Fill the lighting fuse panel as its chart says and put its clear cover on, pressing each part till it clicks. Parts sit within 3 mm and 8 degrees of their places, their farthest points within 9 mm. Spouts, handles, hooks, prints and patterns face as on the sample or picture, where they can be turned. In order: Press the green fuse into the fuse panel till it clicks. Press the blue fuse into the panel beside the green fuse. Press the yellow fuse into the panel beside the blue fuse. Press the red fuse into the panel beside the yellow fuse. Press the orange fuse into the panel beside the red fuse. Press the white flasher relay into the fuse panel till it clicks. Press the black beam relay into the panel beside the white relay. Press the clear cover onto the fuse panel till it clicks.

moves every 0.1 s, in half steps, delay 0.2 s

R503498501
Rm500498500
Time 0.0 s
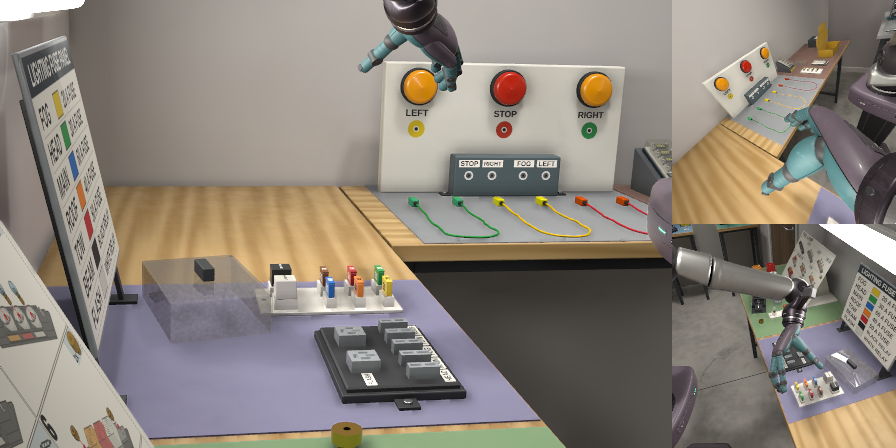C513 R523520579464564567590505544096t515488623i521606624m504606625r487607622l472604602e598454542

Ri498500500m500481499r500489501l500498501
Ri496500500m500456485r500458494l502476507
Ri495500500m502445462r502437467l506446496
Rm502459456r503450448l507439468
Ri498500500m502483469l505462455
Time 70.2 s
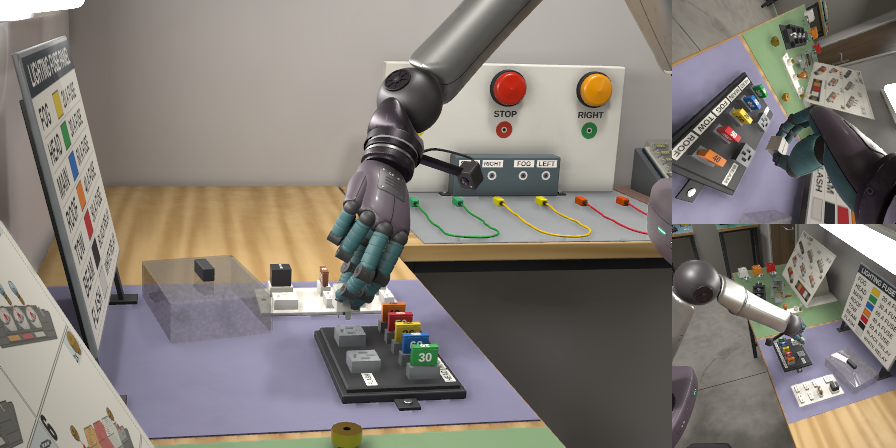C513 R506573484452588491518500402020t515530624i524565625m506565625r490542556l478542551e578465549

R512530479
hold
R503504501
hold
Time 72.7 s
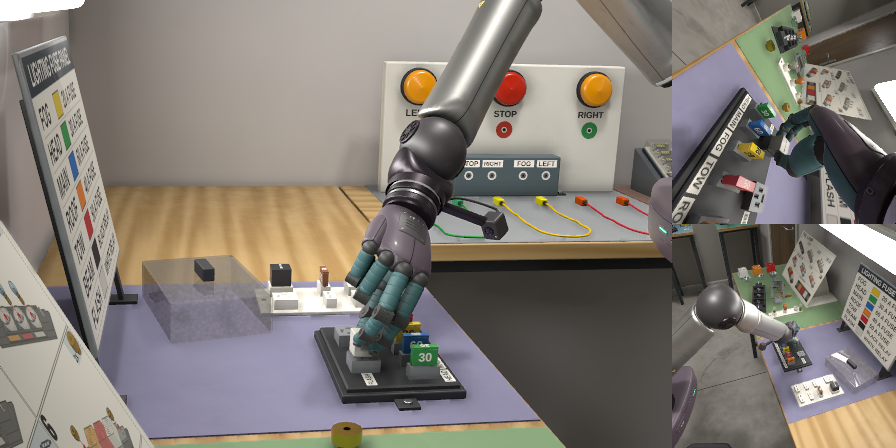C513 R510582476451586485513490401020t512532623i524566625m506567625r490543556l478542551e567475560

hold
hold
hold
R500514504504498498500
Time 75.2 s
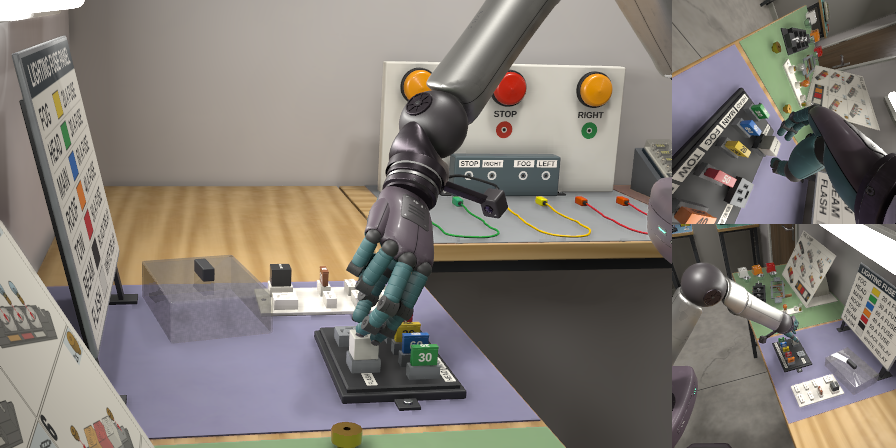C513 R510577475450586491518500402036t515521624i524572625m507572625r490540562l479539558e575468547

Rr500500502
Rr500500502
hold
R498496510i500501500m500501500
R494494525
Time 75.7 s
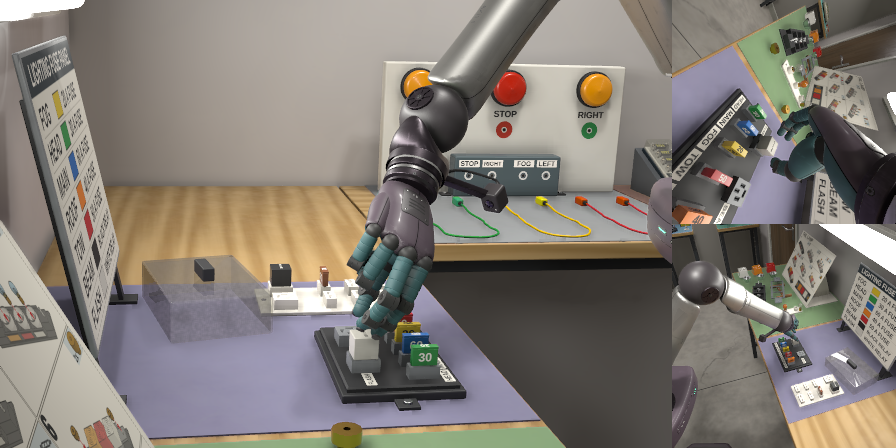C513 R510576475451586491518500402036t515521624i524572625m507572625r490540566l479539560e576467546

R482492552
R471494581
R462496605
R456498621499500498500e492502550
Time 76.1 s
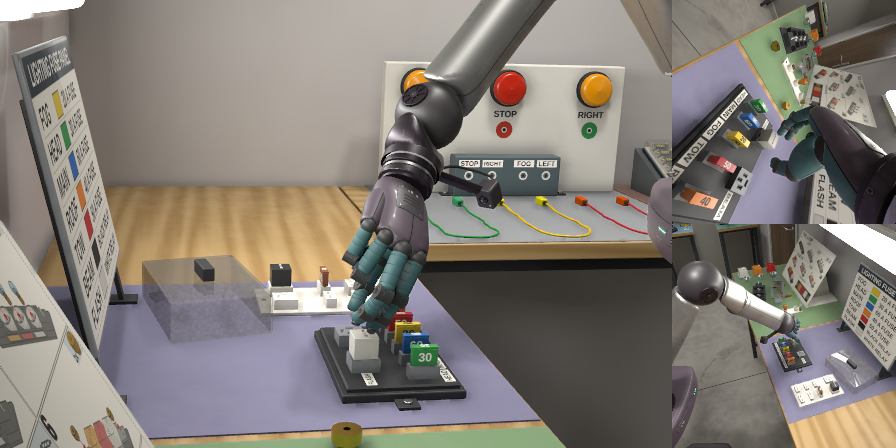C513 R508575482450586491518500402037t515521624i524573625m507573625r490540566l479539560e577466549

R454498626e490504551
R453498629501500497500e487508550
R451500630
R453500629
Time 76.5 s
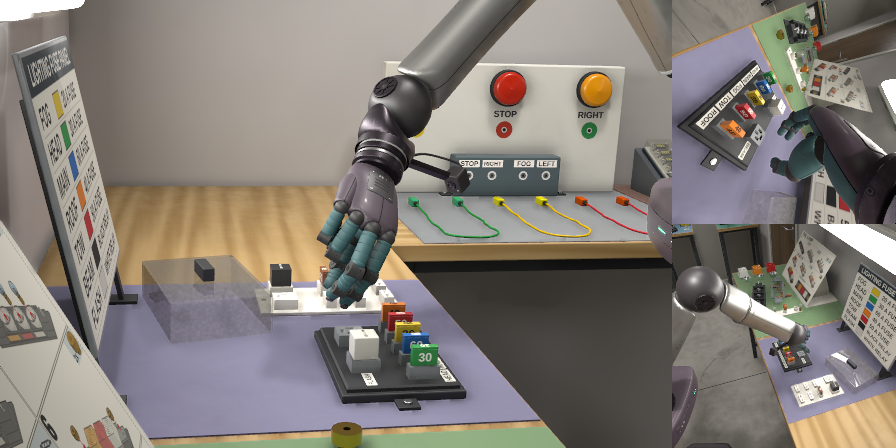C513 R500575501451587491518499402037t515521624i524573625m507573625r490540566l479539560e575467557

R451498630
R453498629
R453500629
R453500624
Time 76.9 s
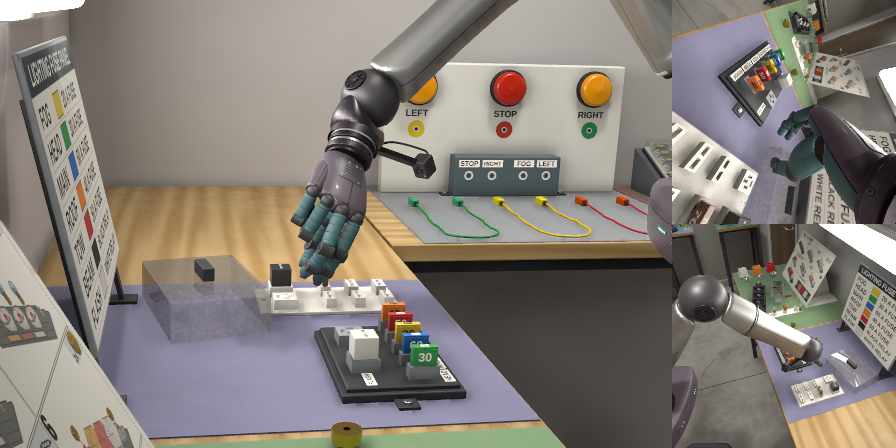C513 R492575522452587491518500402037t515521624i524573625m507573625r490540566l479539560e573469564

R459506608
R471516581e478530534
R485520549501500497500e482526523
hold
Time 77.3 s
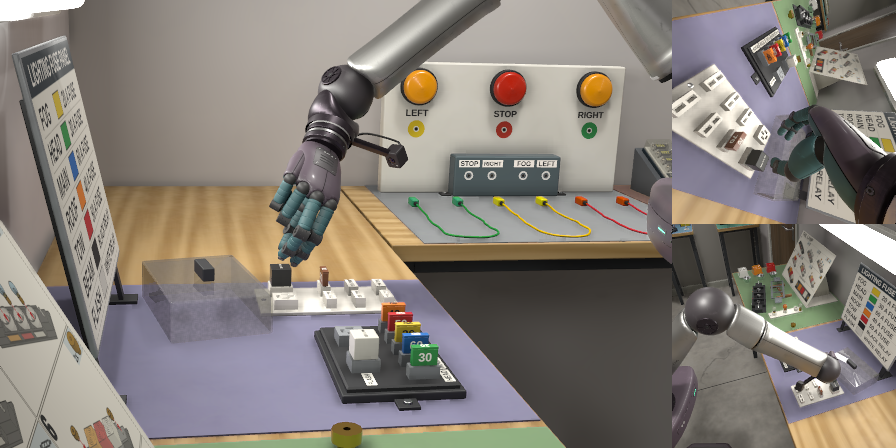C513 R486576538452587491518500402037t515521624i524573625m507573625r490540566l479539560e571472569

hold
hold
hold
R501514502
R501526502t500504500i500495500m500495500
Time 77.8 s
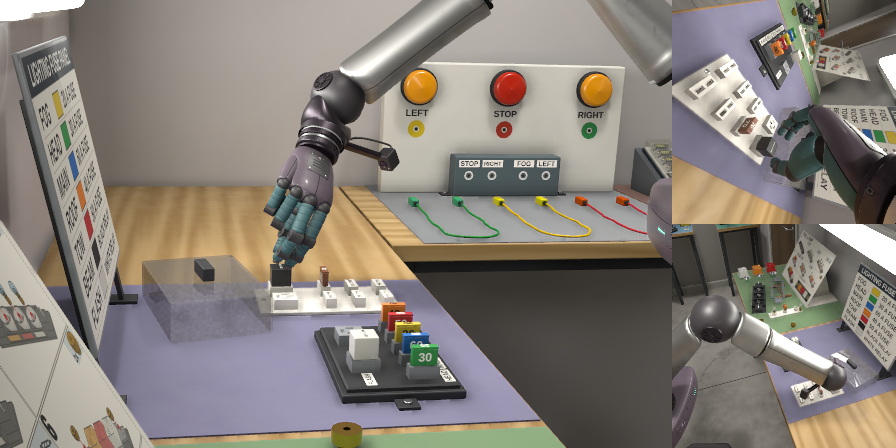C513 R485578543453588491518500402037t515521624i524573625m507573625r490540566l479539560e569475572

R501534502
R501530502t500504500i500495500m500495500
R503520501499500503500t500503500i500495500m500495500
R503510501t500503500i500495500m500495500
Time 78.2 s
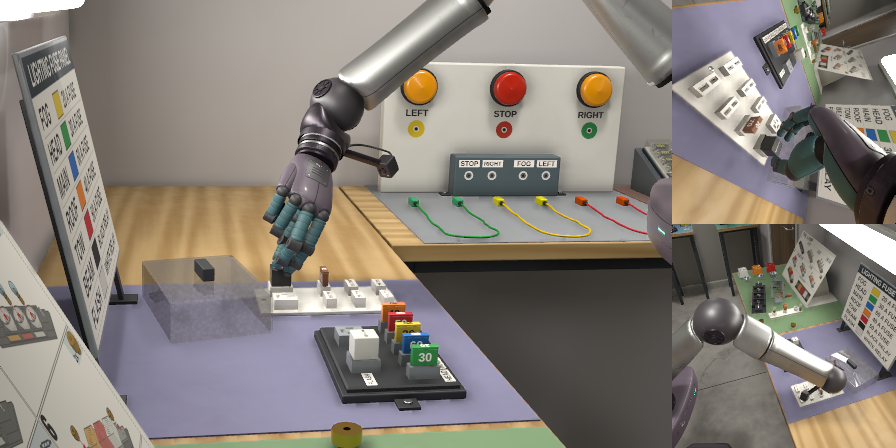C513 R484581543453588492518500402031t515524624i524569625m507569625r490540566l479539560e567477572

Rt500503500i500495500m500495500
Rt500499500i499500500m500499500
Rt501512497i499494498m499494497r500500499l500500499
Rt503526491i498488495m499488494r500500497l500500497
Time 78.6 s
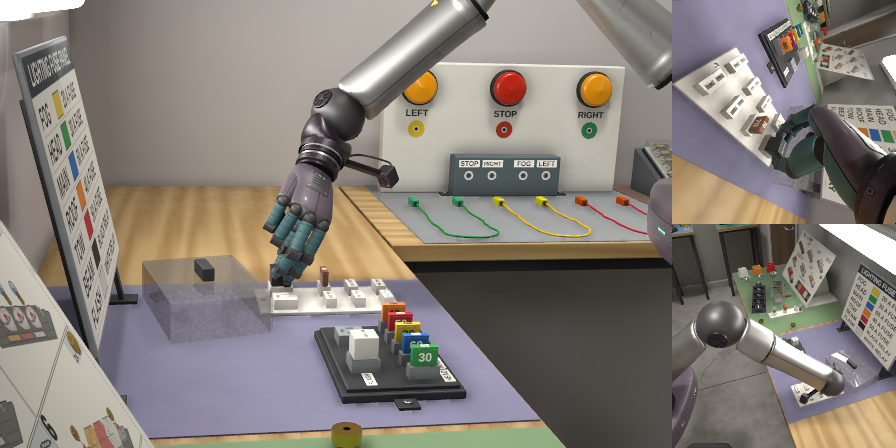C513 R484584543452587491518500402024t515526624i524565626m507565626r490540566l479539560e566478573

R501494502t504535485i498483493m499483492l501500497
R501482502t504533486i498483494r500500497
R503462501t504533486r500500497l501501498
R505438498i497483494l500500498
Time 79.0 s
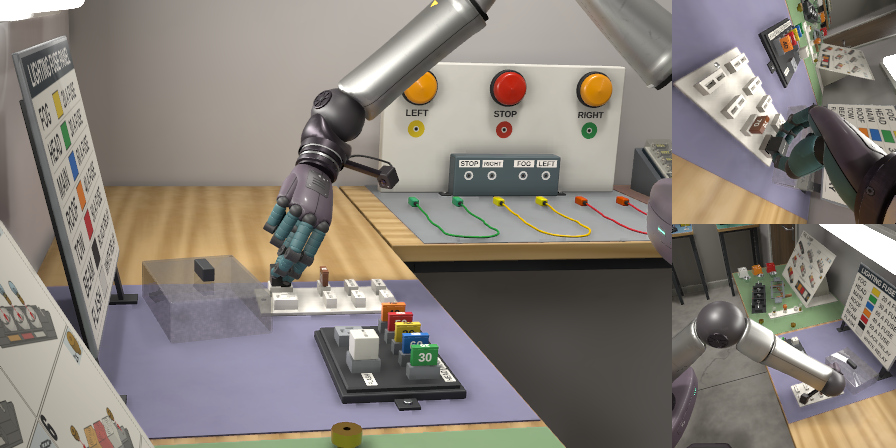C513 R484584543452587491518500402020t515529623i524564625m506564625r490540563l479539557e566478573

R515434476r500500497l500500498
R530446440r500500497l500500498
R545466410
R555482388r500501498l500501498e528466461
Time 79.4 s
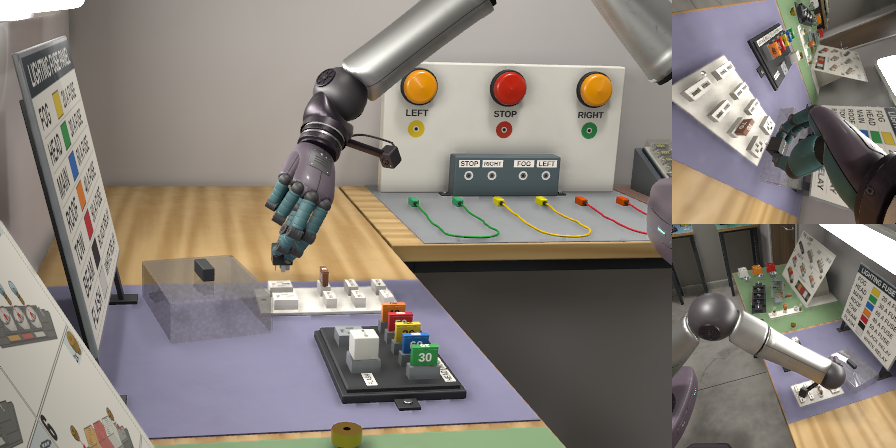C513 R486575540452587491518500402020t515529624i524564625m506564625r490540559l479540554e571472570

R558492381e527470462
R560496381e522476461
R560498381r499501499l500501499e519480460
R560498381e519484459
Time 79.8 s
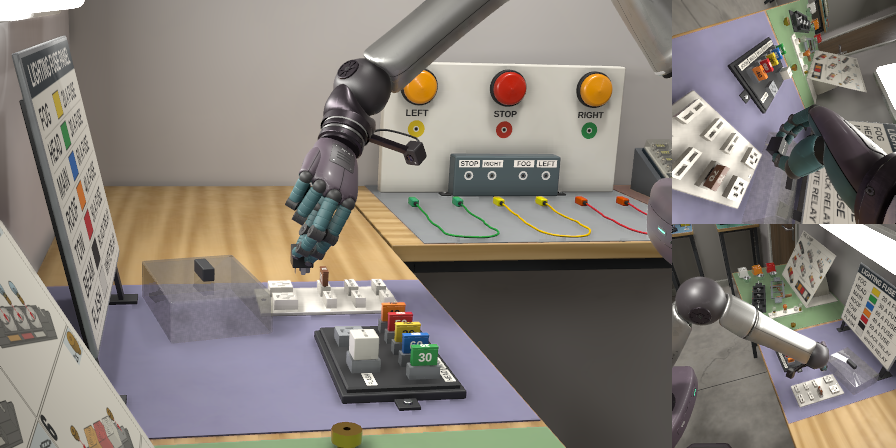C513 R494573521452587491518500402020t515529624i524564625m506564625r491541558l479541552e575467563

R558500381e514488458
R556504387t503532486r500501499e511494460
R548514408e499502468
R533530441e487514482
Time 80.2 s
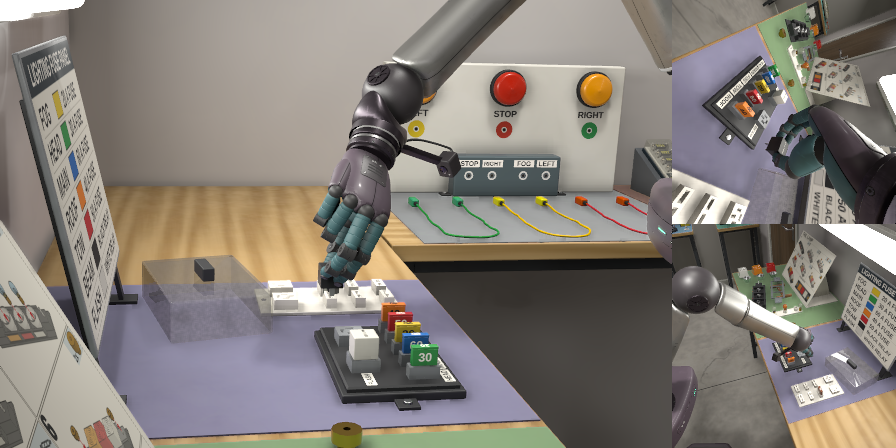C513 R503573501452587491518500402020t515529624i524564625m506564625r490542557l478542552e578464557

R518532472e480518494
R507524490e485514500
Re492508501
hold
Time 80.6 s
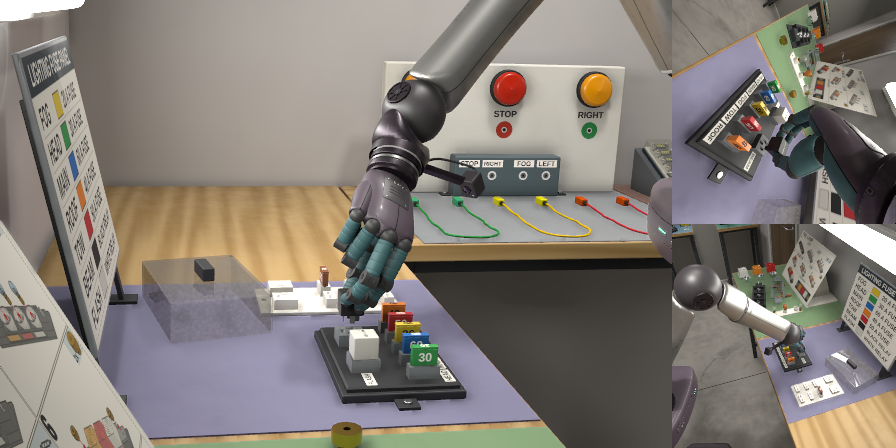C513 R507577494452587491518500402020t515529623i524564625m506564625r490542556l478542551e577466554

hold
hold
R503502501501502502500
R503506501501504502500
R503510501
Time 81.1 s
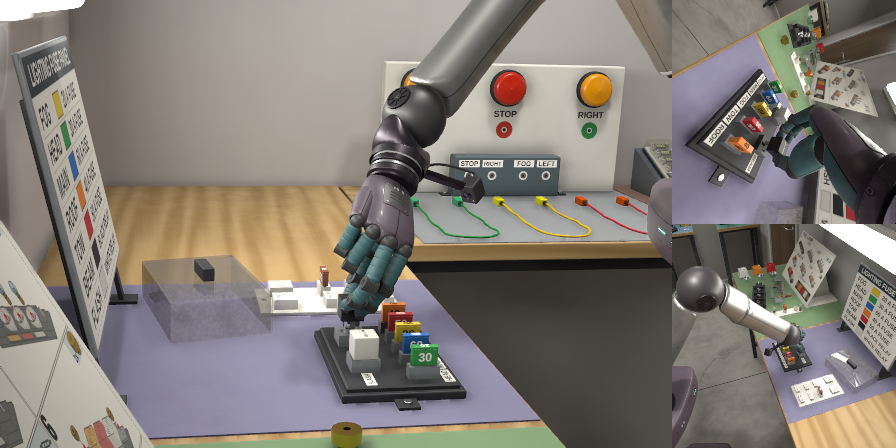C513 R507578493452587491517500402020t515529623i524564625m506564625r490542556l478542551e576466555

R503512503
R503514501
R503514501
R503512501501500502500
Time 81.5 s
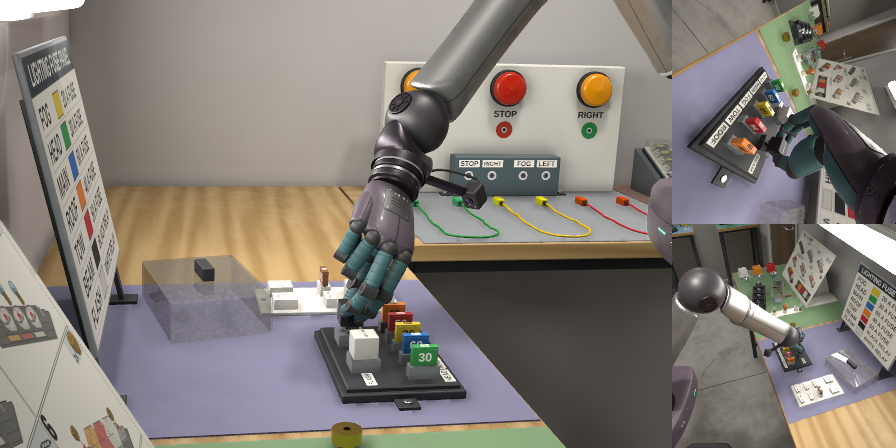C513 R507580493451587492516500401020t515529623i524564625m506564625r490542556l478542551e575467555

hold
R502508504
hold
hold
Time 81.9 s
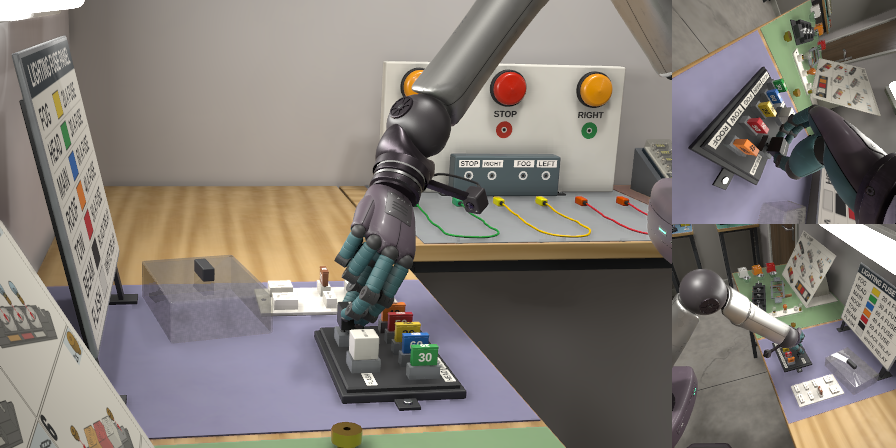C513 R507581493450586493516501401020t513529623i523563625m506564625r490542556l478542551e574468555

R499514512490508498500
R498522521480512496500
R496524526475512494500e463538578
R495524528478508495500e467536568
R496524515495504498500
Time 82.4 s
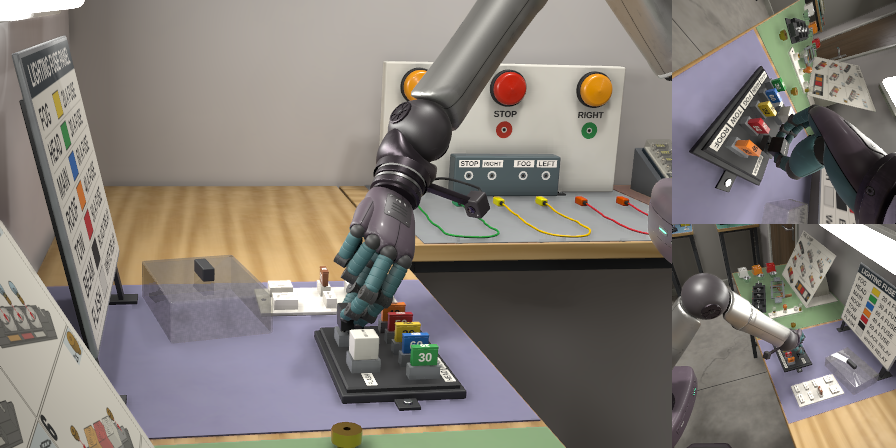C513 R507581494451586489513494401020t512529623i523563625m506565625r490542556l478542551e573469558

R499524503513502501500
R500526496521500504500
R498526496521498504500
R498524501
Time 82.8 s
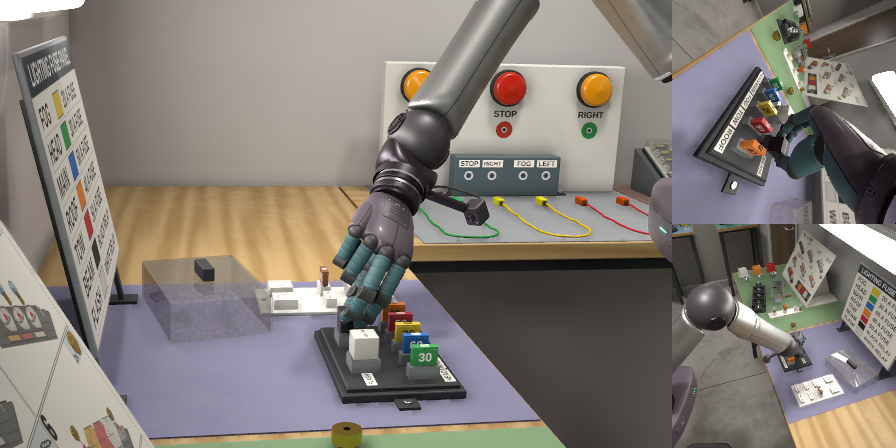C513 R507582494451586486511491401020t512531623i523564625m506566625r490542556l478542551e570472565

hold
hold
hold
R497516503504498498500
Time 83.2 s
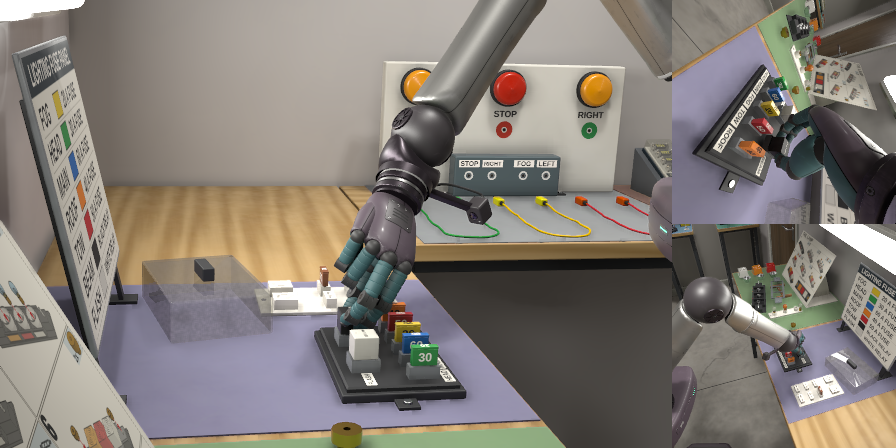C513 R507583494450586491512497401020t512530623i523564624m506565624r490542556l478542551e571470560

R499508503505496498500
R501500502506494499500
R501494502506494499500
R503494501
hold
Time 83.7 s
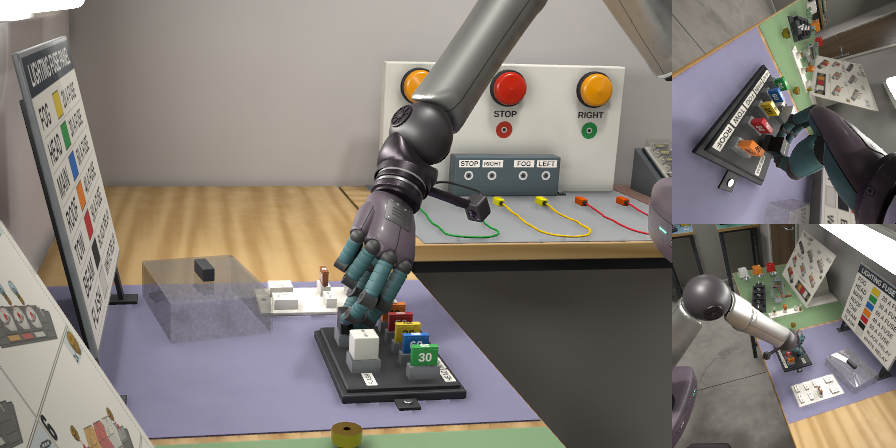C513 R507582494450586492514499401020t513529623i523564624m506564624r490542556l478542551e573469557

hold
hold
R503496501
hold
Rt501517495i499491498m500492497
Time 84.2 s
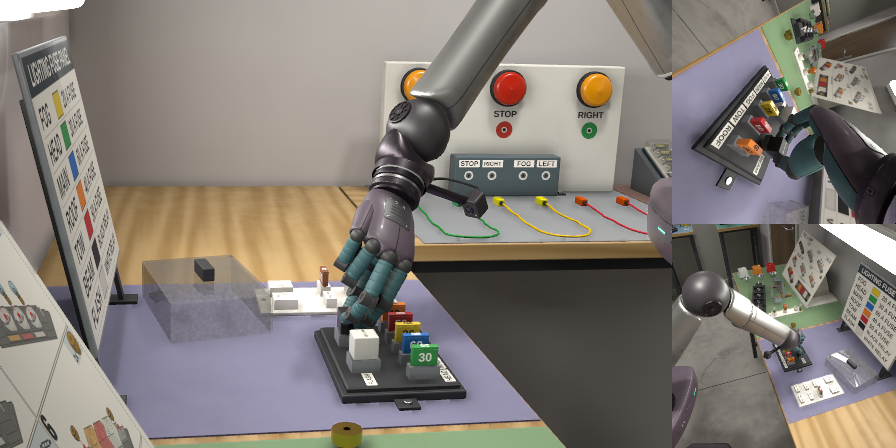C513 R507582493451587493515500401021t514529623i524564625m506564625r490542556l478542551e573469556

R503498501t499500500i500499500m500499500
Rt500498500i500502500m500502500
R501498502t500497500i500504500m500504500
Rt500494500i500507500m500507500r500499502l500499501
R501496502i500507500r500497503l500499504
R503486501t501497500i500504500r500499506l500499503
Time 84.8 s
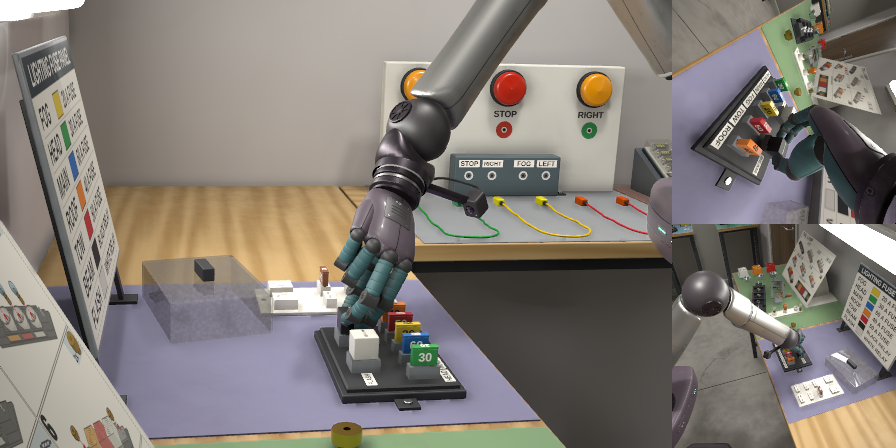C513 R507582493451587493515500401027t514525624i524567625m506567625r490542556l478542551e573468556

R503470501r500499504l501498503
R503456503r500500503l501498503
R503448503r500500502l501499503
R502454504r500500502
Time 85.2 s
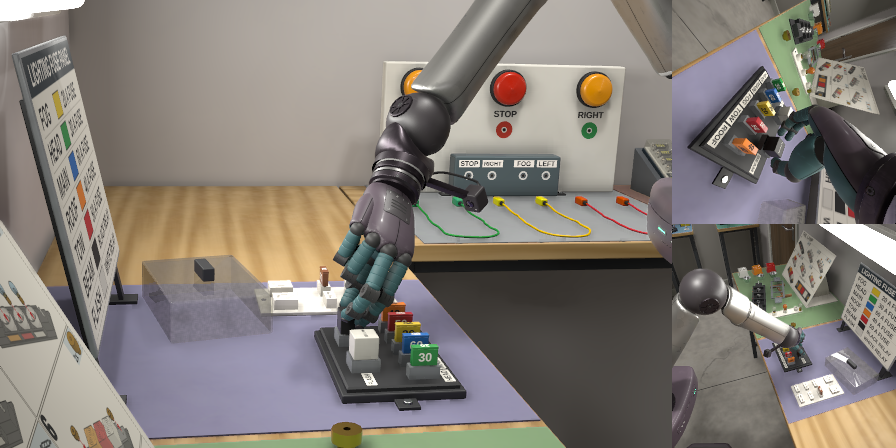C513 R507578493451587493515500401036t515521624i524572625m506572625r490540562l479539556e576466555

R503470501r500500502l500500502
Rr500500502
Rr500500502
hold
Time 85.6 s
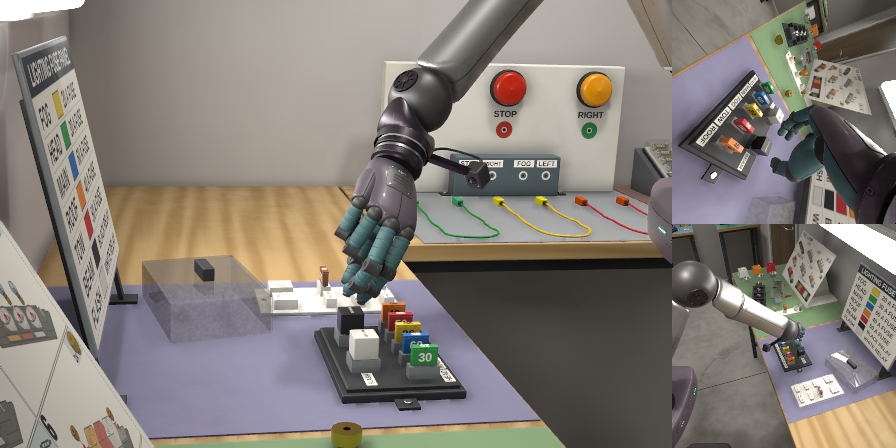C513 R507573493451587493515500401036t515521624i524572625m506572625r490540564l479539558e579463554

hold
Rt500499501i500502501
Rt500492502i499510502m499492496
Rt500481502i496521502m499475477l500500501
Rt500473500i495527499m500474462
Rt500475497i494522496m501483459
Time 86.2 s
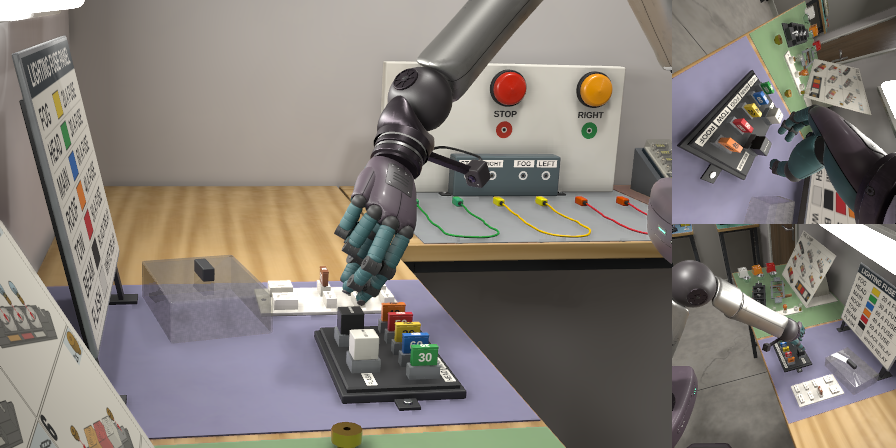C513 R507573493451587493515500401044t515513626i522584628m505560618r490540566l478539559e579463554

Ri495512496m501494476
Rm500500488
Rm500500495
hold
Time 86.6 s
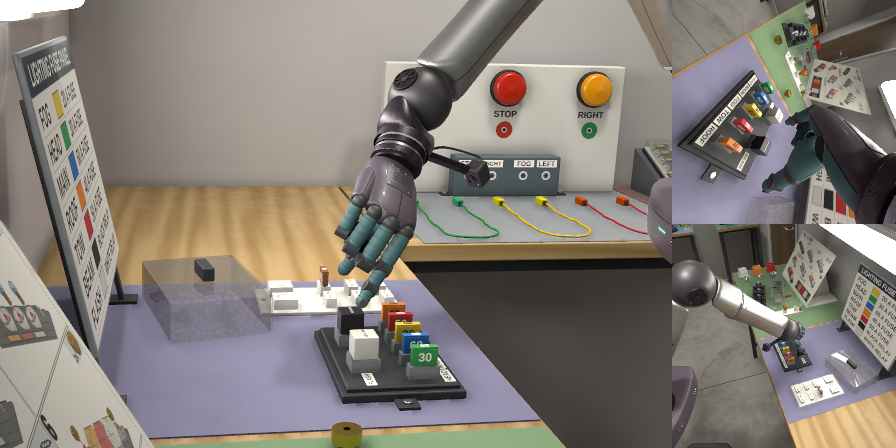C513 R507573493451587493515500401069t515489623i516602625m506543577r490540566l478539560e579463554

R500498504t500512501i499494500
R486494513500496504500t500517501i499489500
R468492526497494508500t500516501i500491500
R437494546495490513500t500507500i500495498
